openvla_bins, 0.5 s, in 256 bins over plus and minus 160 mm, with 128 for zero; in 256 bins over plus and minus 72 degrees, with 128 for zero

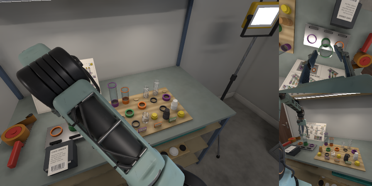R -379 78 691, 1 76 65, -64 51 -58, 70. Base. Camera 692, 0 -76 -65

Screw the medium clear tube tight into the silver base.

128 129 128 128 156 152 89 128 128 128
